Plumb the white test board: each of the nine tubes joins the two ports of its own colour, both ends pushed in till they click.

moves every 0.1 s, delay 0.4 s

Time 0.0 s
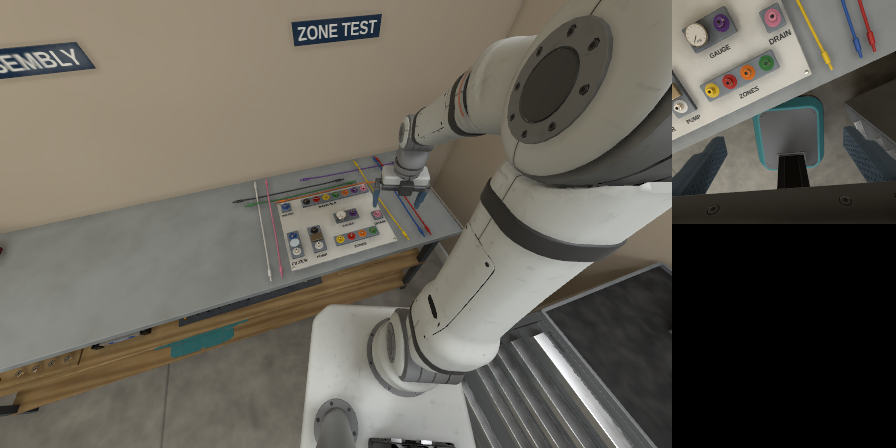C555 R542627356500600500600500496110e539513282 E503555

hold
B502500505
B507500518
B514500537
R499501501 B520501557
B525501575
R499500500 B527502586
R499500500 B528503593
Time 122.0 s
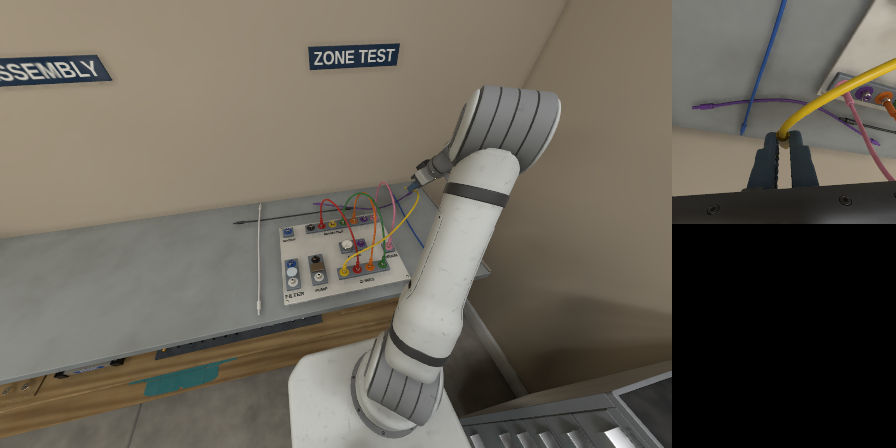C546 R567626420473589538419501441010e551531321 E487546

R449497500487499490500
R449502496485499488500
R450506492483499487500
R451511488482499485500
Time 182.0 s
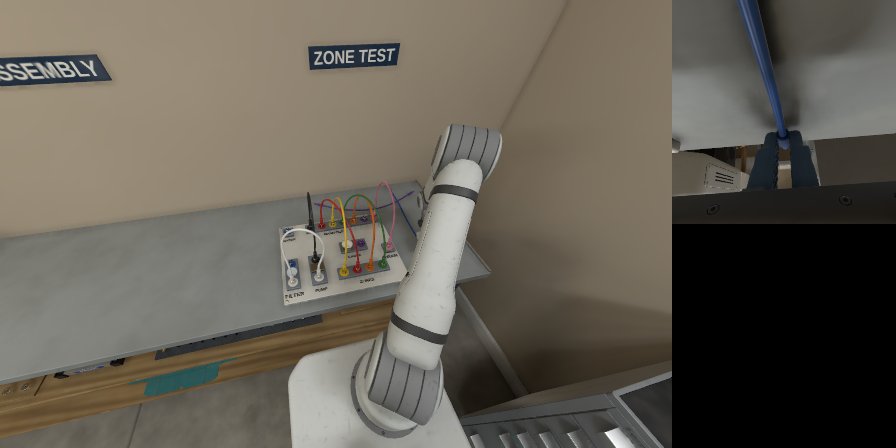C546 R588664358515571431598500521010e556551343 E487546

R489461536509528499500
R487465537509528498500
R484468539509528497500
R480471540510528496500
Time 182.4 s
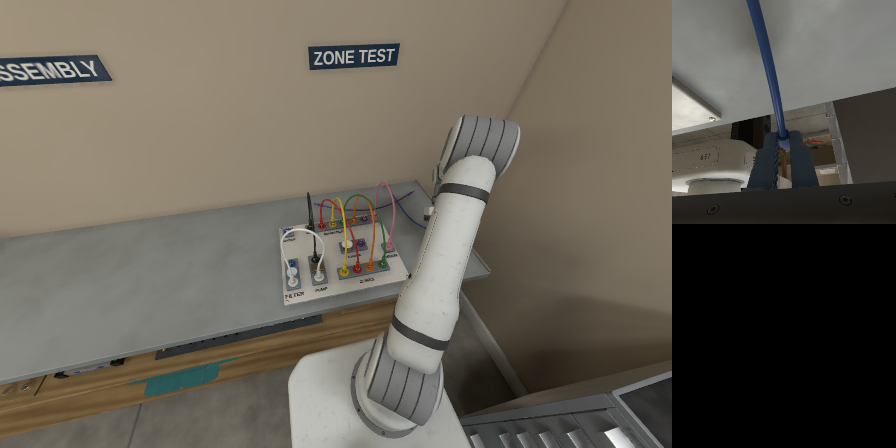C546 R586645368496577436600500494010e557545338 E487546

R476474542511527494500
R473477544510526492500
R469480544509525491500
R466483542509524491500
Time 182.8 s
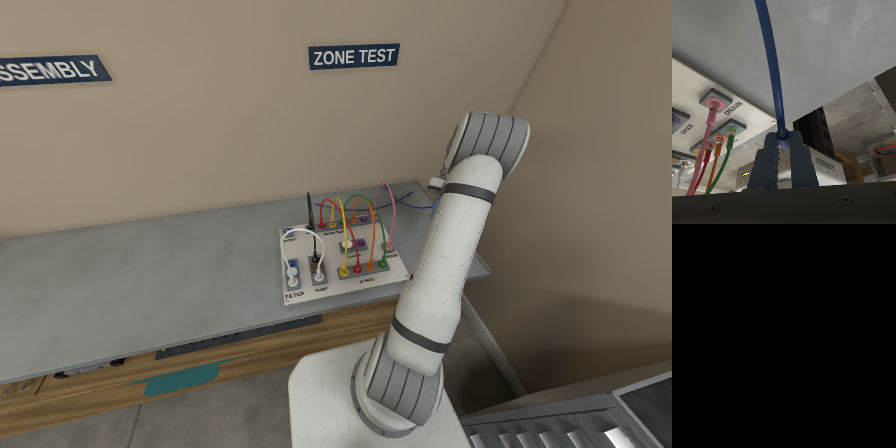C546 R581632382478584450591499458010e558543335 E487546

R463486540509522490500
R461489538508520489500
R459492537507519489500
R458494535506518488500
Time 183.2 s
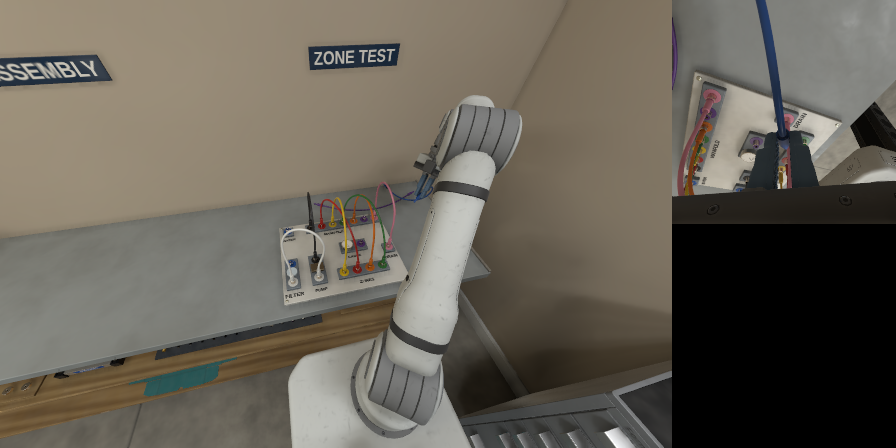C546 R570622401473592473568498427010e552540334 E487546

R456496530505516487500
R454498527504515487500
R453500523504515487500
R452502520503514487500
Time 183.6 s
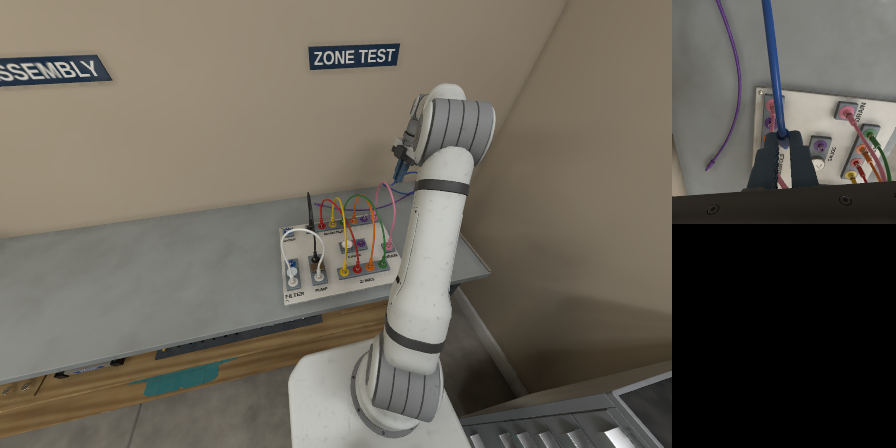C546 R553617417483598491542499409010e542538334 E487546

R450504514502513486500
R449506509502512486500
R449508503501511486500
R450509497500510486500
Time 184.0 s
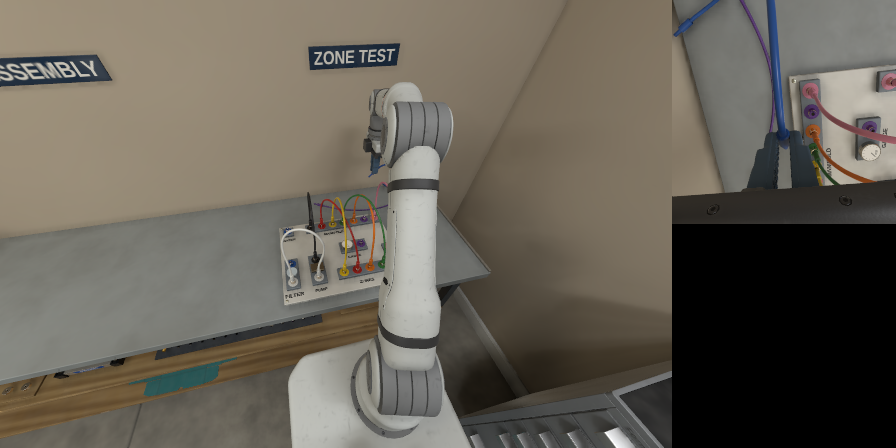C546 R531616430504600500518499402010e530540338 E487546

R451511491500508486500
R451512486500507487500
R453512480499506488500
R455514477498506488500
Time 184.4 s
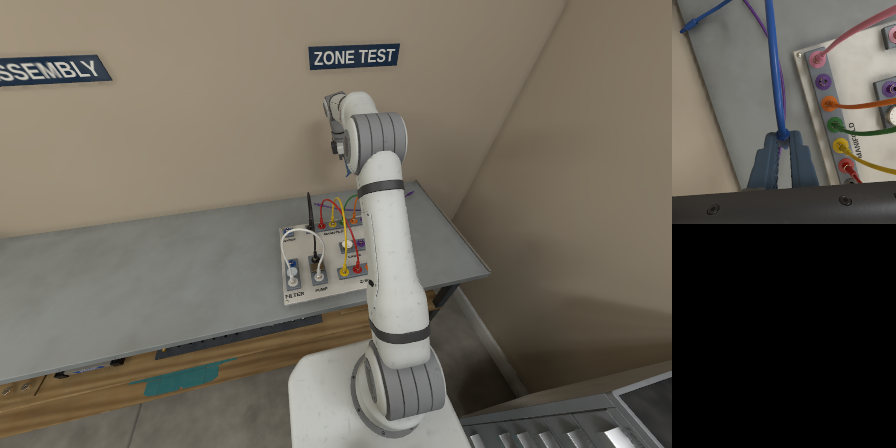C546 R509619433524597499501499400010e515545343 E487546

R456515474498505488500
R457516472499504489500
R459517470498504489500
R461518468498503490500
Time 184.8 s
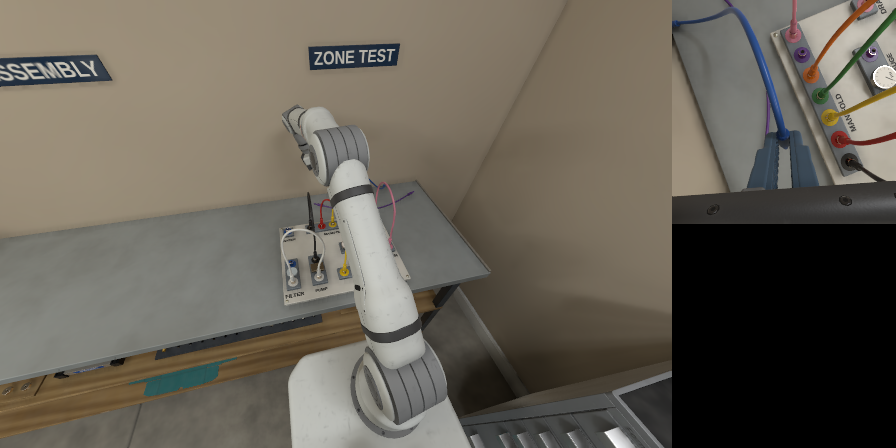C546 R488624426543590496491500400010e500552344 E487546

R462521468498503490500
R464522467498502491500
R468525470498502492500
R474526473498502493500
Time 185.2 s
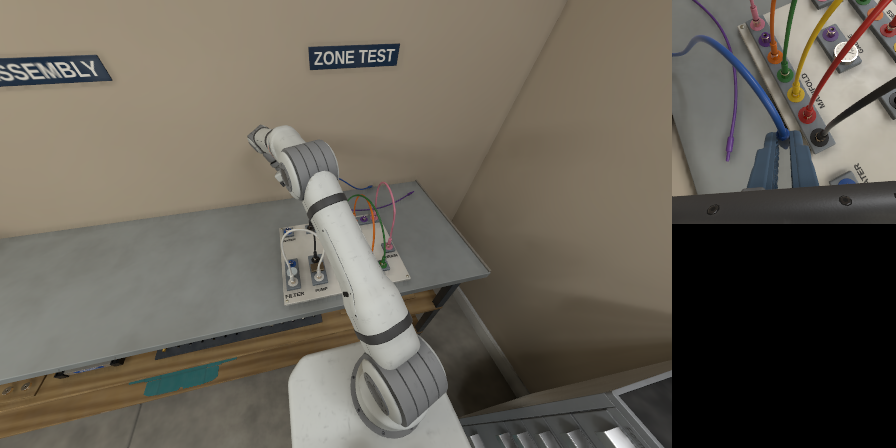C546 R470631414557582490484499401010e485559343 E487546

R483525481499501495500
R490521489
R496512495
hold
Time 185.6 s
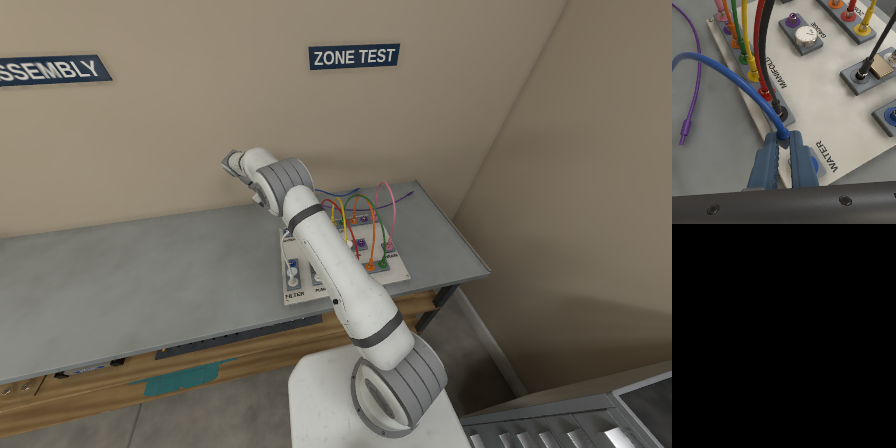C546 R456641401567573487481499402010e473566340 E487546

R500500500500500500500
hold
hold
hold
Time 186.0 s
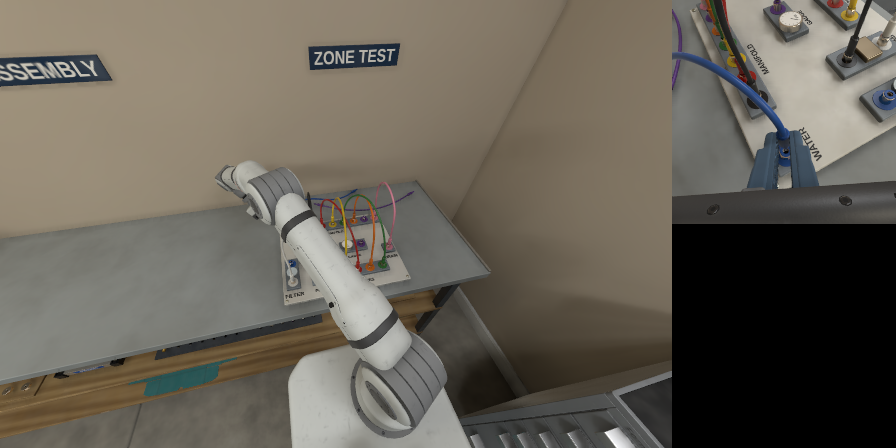C546 R452649396569571486481500402010e468572339 E487546

hold
hold
R501504500
R501508500
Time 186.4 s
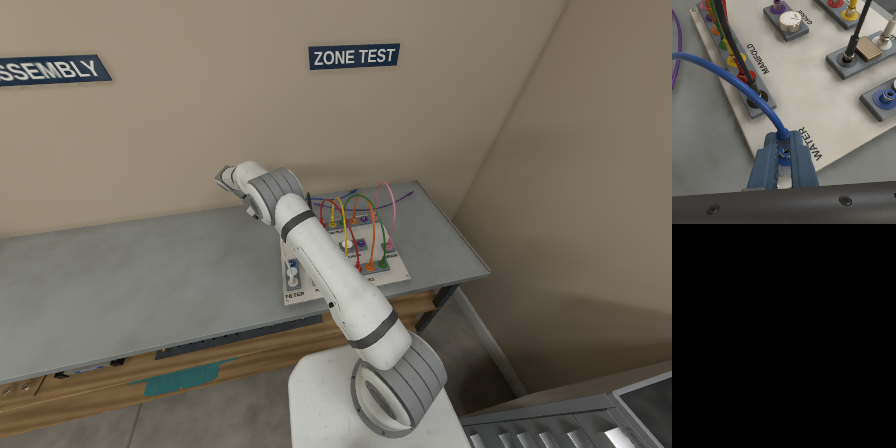C546 R452649396569571486481500402010e468572339 E487546

R501508500
R500506500
R500506500
R500507500
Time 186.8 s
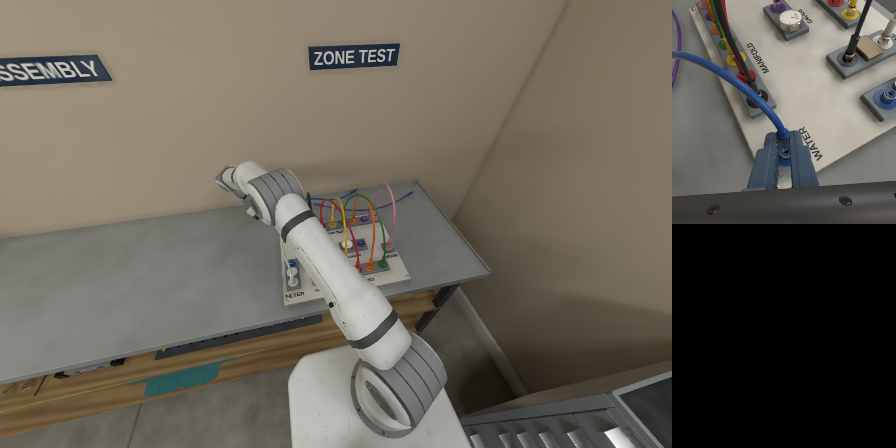C546 R452650396569571486481500402010e468572339 E487546

R500510500
R502514499
R502515500
R503516500500500501500
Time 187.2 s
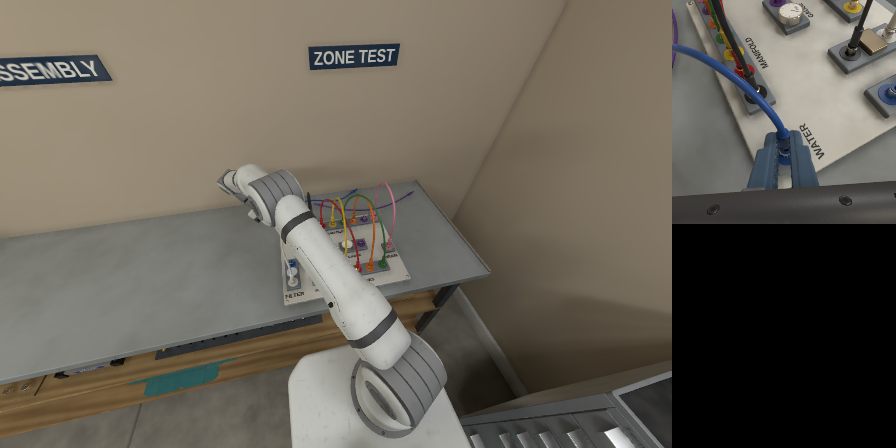C546 R452653396569571486481500402010e467574340 E487546

R503516500
R503514499
hold
hold
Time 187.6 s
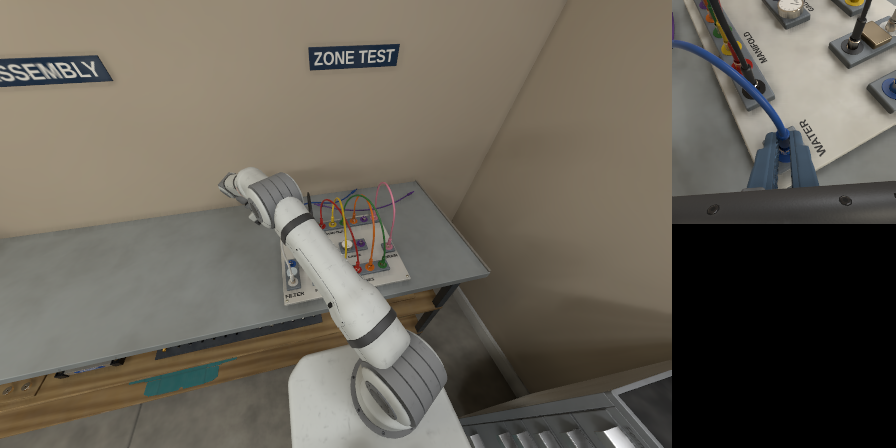C546 R452656397569571487481500402010e467576341 E487546

R502507500
R501501500499500501500
R501499500
hold
hold
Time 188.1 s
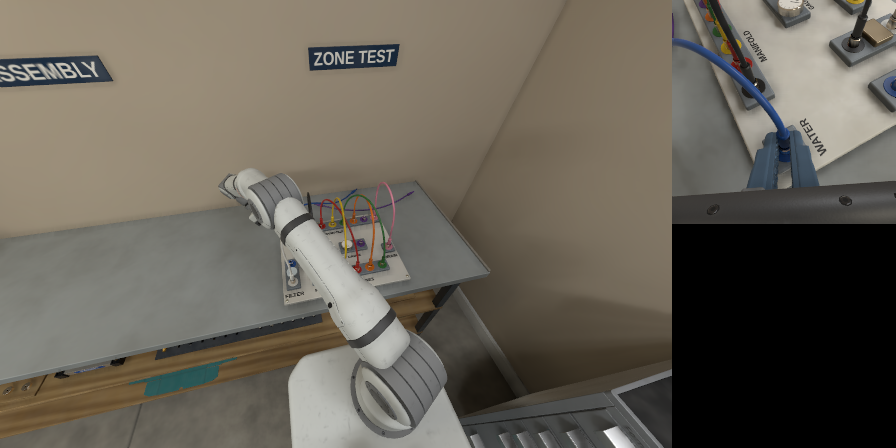C546 R452656397570571487481501402010e466576341 E487546

R501500500500500499514
hold
hold
hold
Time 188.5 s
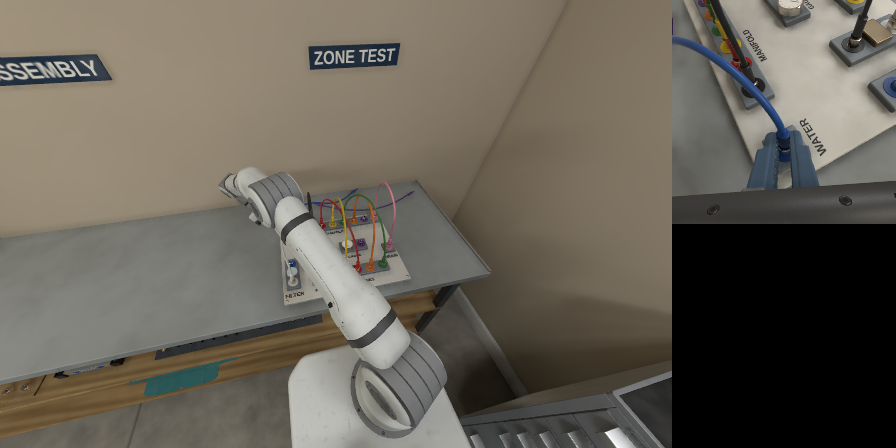C546 R452656396569571486481500402010e467575340 E487546

hold
hold
hold
R490491502
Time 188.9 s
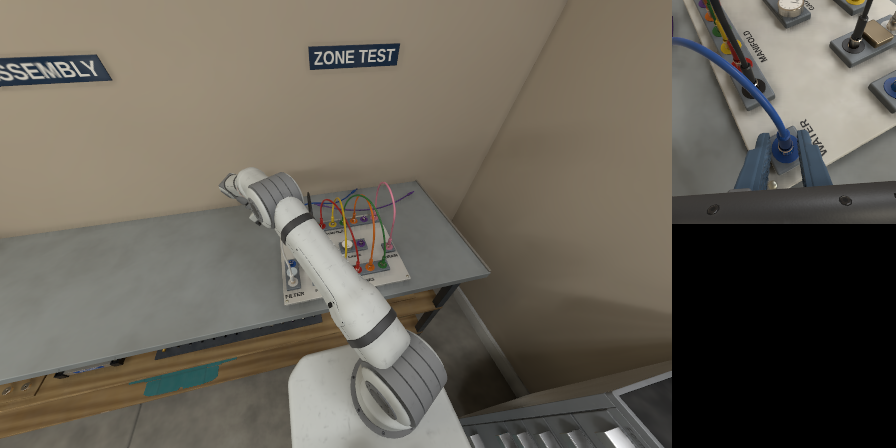C546 R452656396570571486481500402024e467576340 E487546

R480482504499499501500
R476477508496494502500
R481477512493488502500
R493481517489480503500
R505487519486474503500
R512490520485472503500
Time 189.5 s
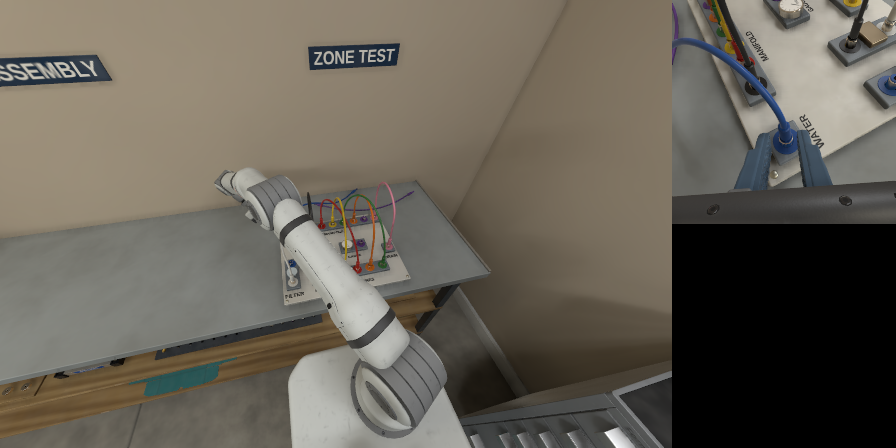C546 R448652397569571486481499402024e465578340 E487546

R514492521484471502500
R515493521484471501500
R516493521484471499500
R517492522484470498500
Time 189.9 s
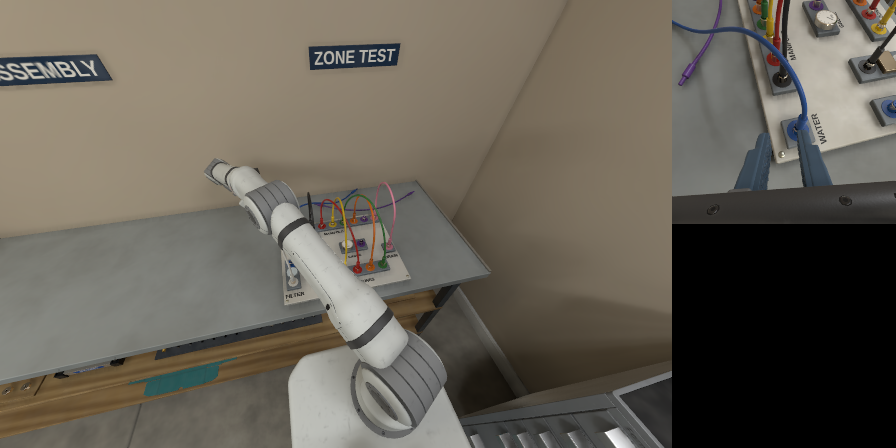C546 R444645403569572493503486401024e464580340 E487546

R518493523484470498500
R520493524485471497500
R522493525485471495500
R525494527484471494500
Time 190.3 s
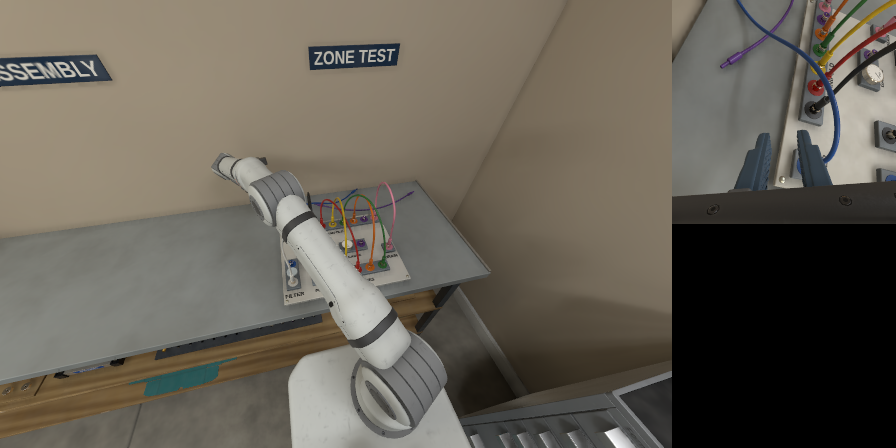C546 R450641413568573506548462421024e468574341 E487546

R528495530484472494500
R533496533485472493500
R536497535485472492500
R538499533485472492500
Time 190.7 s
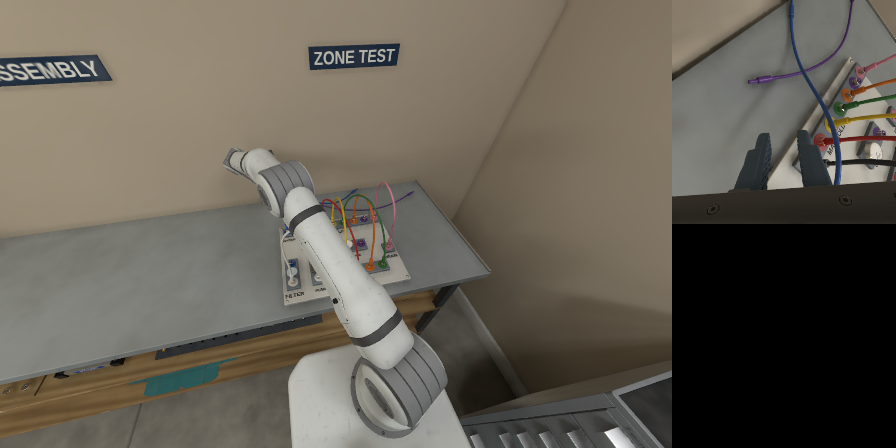C546 R459639424566573519572445459024e474568342 E487546

R538503530485473491500
R535505524485472490500
R530506518485472489500
R527505513486472489500
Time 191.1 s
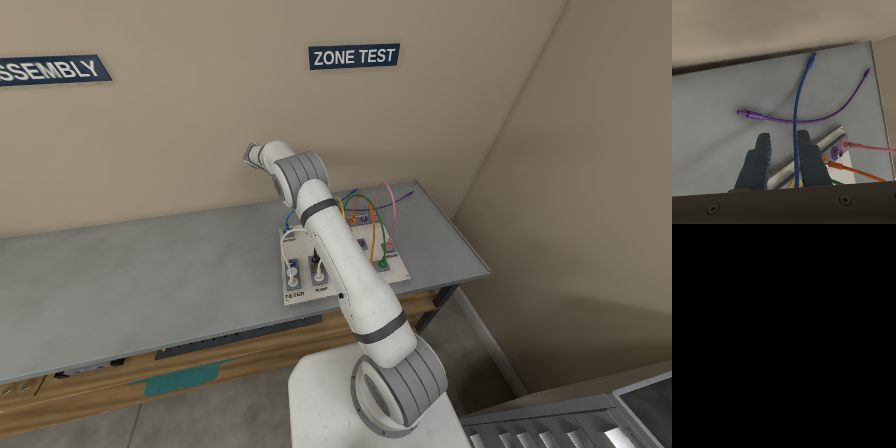C546 R470637436564572528575434499024e481565345 E487546

R524506511486473489500
R522506510486473488500
R520506509486473487500
R519507508486473487500
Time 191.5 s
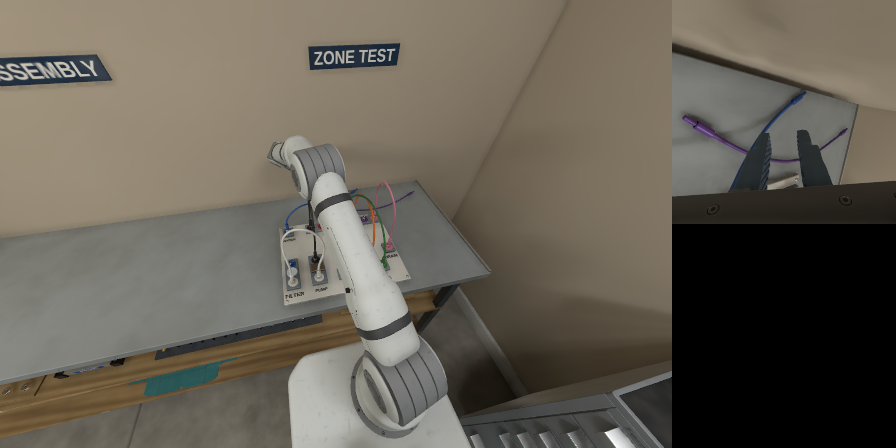C546 R487639448560570538553429547024e490563348 E487546

R518507508486473487500
R518507507486473486500
R517508506487473485500
R516509507487473485500
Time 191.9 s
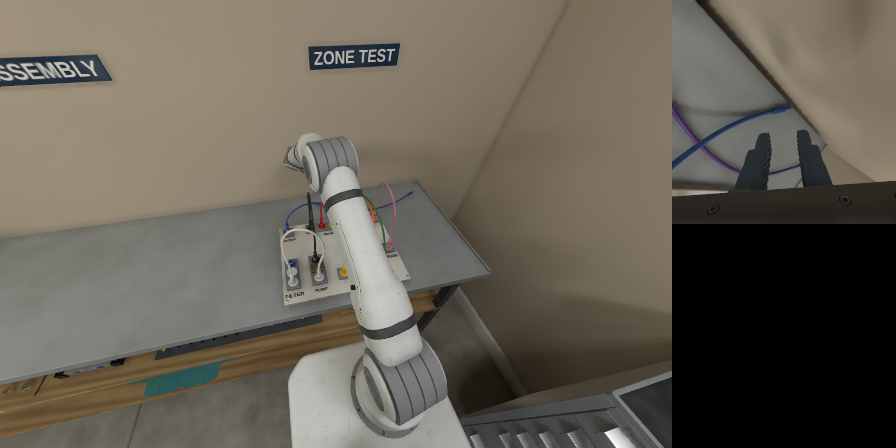C546 R497642453555569547515437576024e496559348 E487546

R516509507488473485500
R516510506488473485500
R515511506488474485500
R514512506489475486500
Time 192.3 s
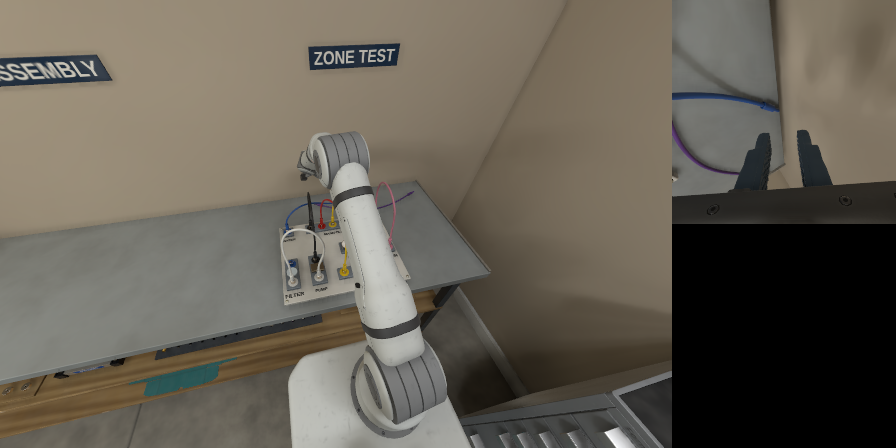C546 R504645456548569554471455584024e501556349 E487546

R513514506490477487500
R510515505493482490500
R507515505496488493500
R504510503498494496500
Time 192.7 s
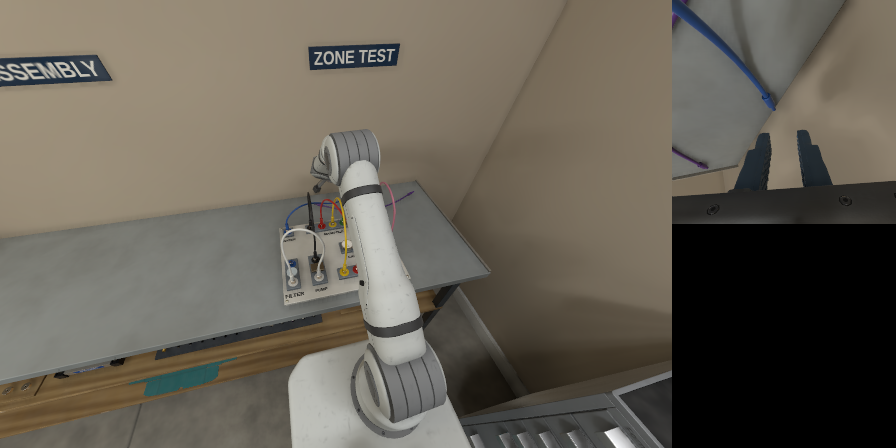C546 R511650459541569559432480570024e506556350 E487546

R502503501
hold
hold
R504508504
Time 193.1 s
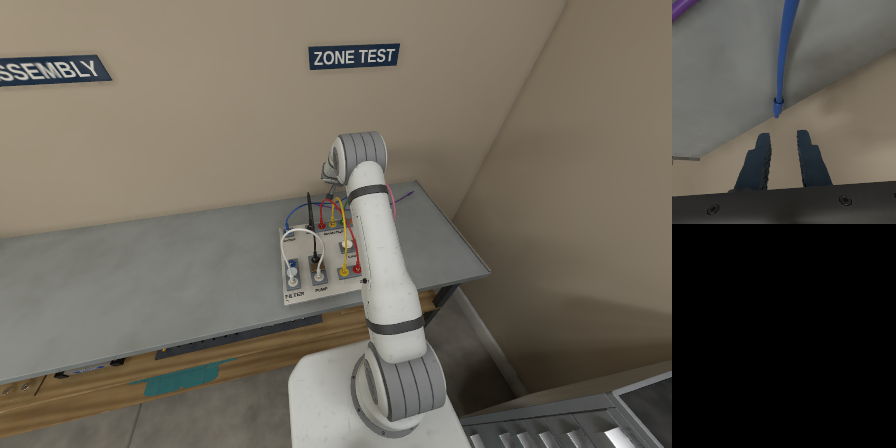C546 R515656461535570562413499550024e510558352 E487546

R508516509499500501500
R509521511
R507520509
R504516506
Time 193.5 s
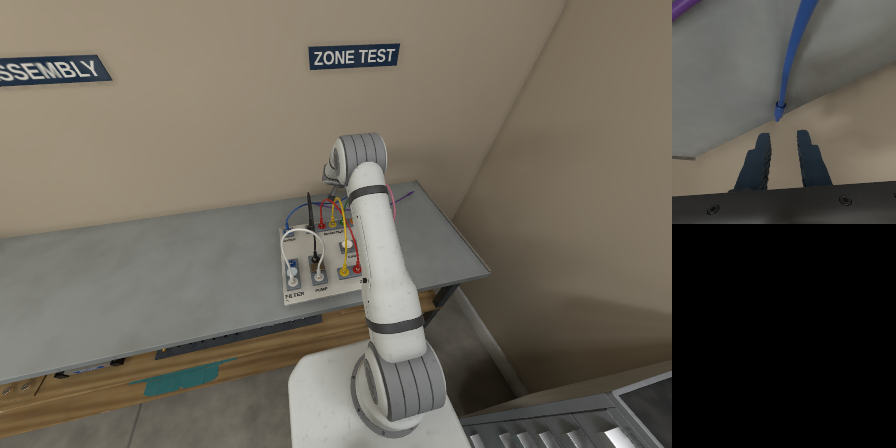C546 R516657461535570562413500549024e510559353 E487546

R503512504500501500500
R501506501
R500503500
hold
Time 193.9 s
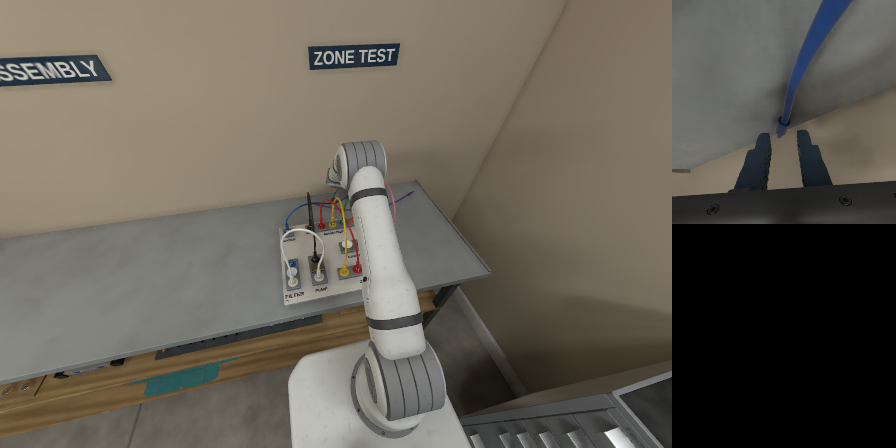C546 R519665465534571562413500548024e512565357 E487546

hold
R500503500500500500476
hold
hold
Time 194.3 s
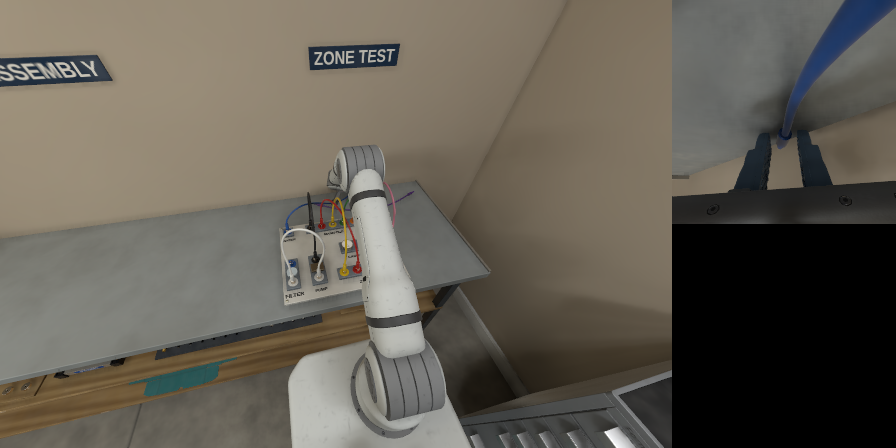C546 R519667467535571562413500549024e512568359 E487546

hold
hold
hold
hold
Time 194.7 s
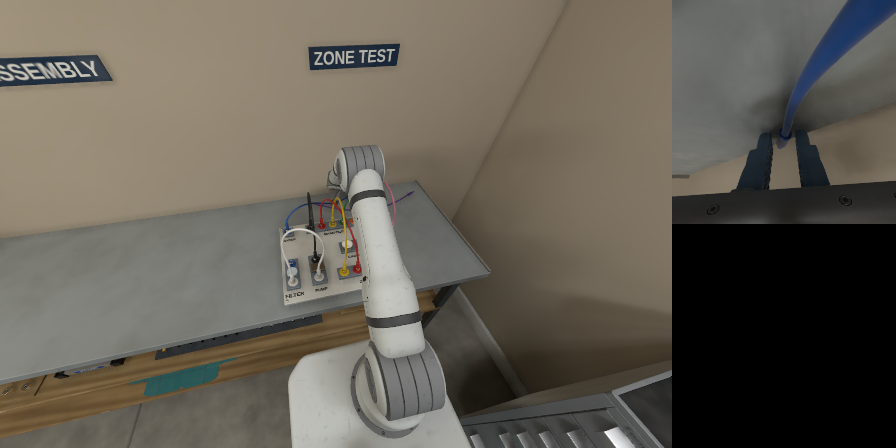C546 R519667467535570562413500549021e512568359 E487546

hold
hold
hold
R498490496499502501500
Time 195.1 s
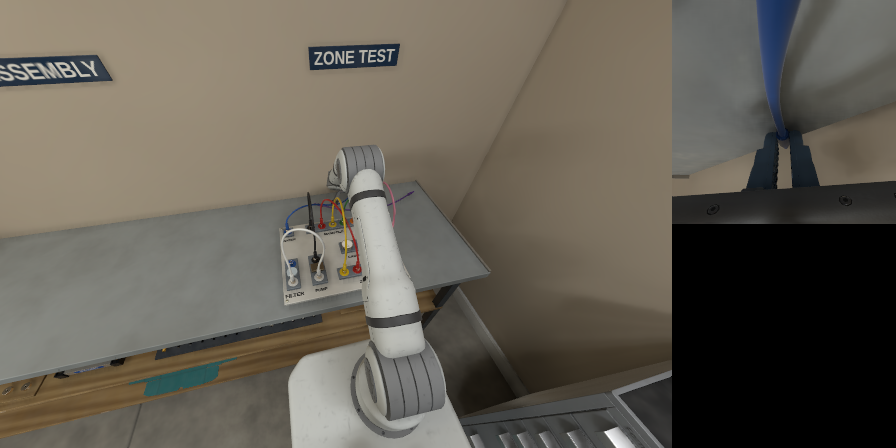C546 R519667467535570562413500549010e512568359 E487546

R495476492498506501500
R488463484497513502500
R481460477496520503500
R476461472495525504500
R474464468495527505500
R472468466495528507500
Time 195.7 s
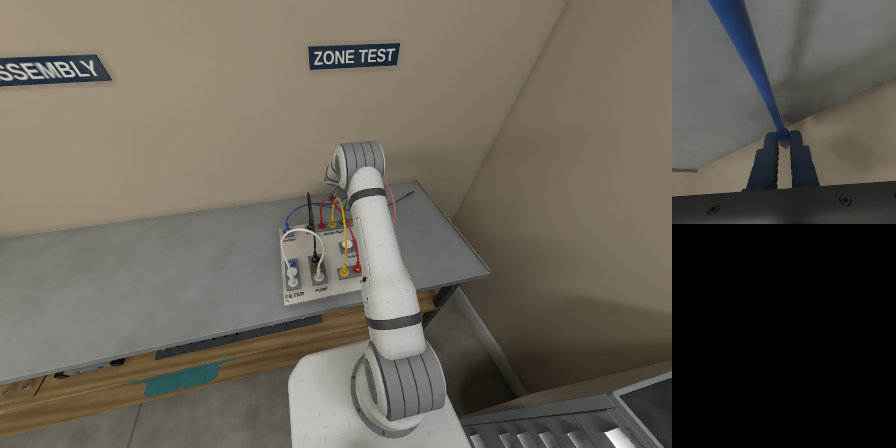C546 R518661464538572558416500555010e511565357 E487546

R472471467495529508500
R472474468495529508500
R472476469496529508500
R473478469497529509500
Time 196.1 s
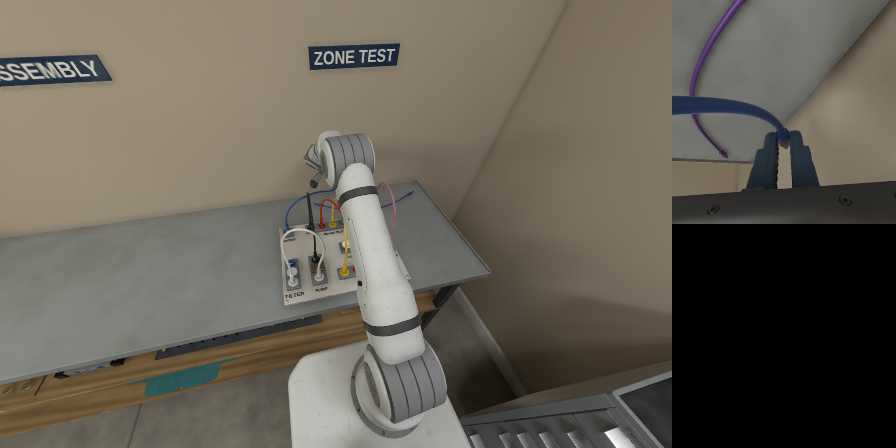C546 R508645452551578537441499581010e504558351 E487546

R473480470498528510500
R473481471499528511500
R473483472500528511500
R473485472502528512500
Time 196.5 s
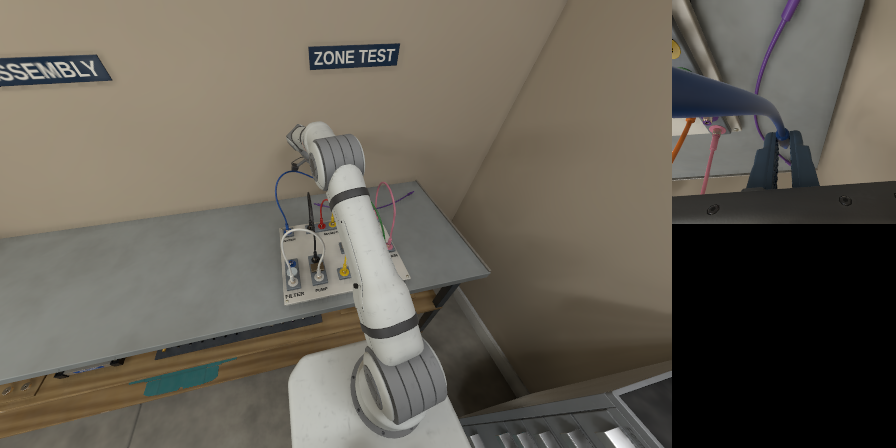C546 R496634439551585511479500598010e499558349 E487546

R472486473503528512500
R472488473504527512500
R472490474505527512500
R473491475507526512500
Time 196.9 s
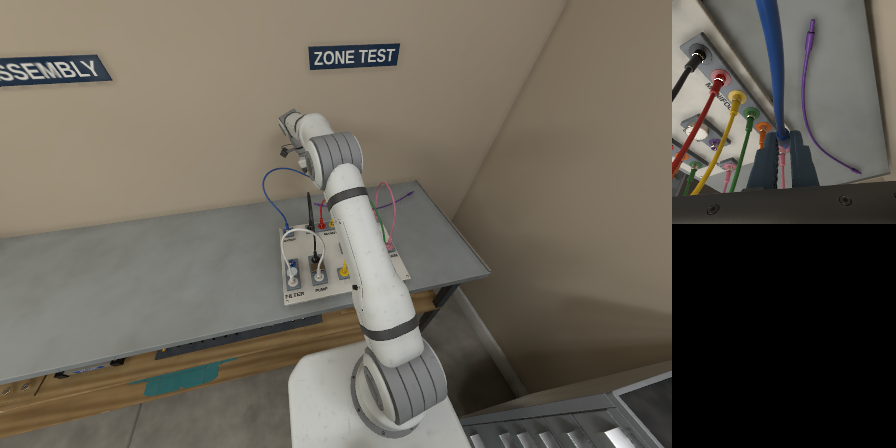C546 R485627427537592492520500598010e497556347 E487546

R474492476509526511500
R473494476510526511500
R473496477511526510500
R475497478512525509500
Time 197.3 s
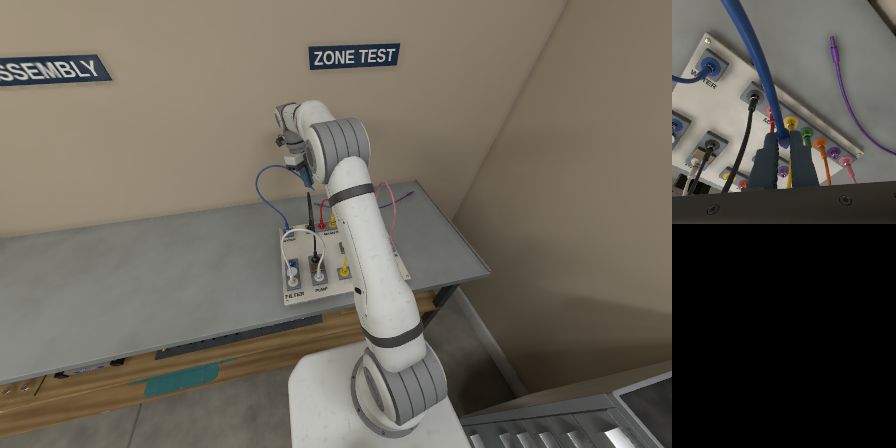C546 R473622415516598488557500582010e499547339 E487546

R475498477513525508500
R476500477514525507500
R477501478514525505500
R479502479514525503500
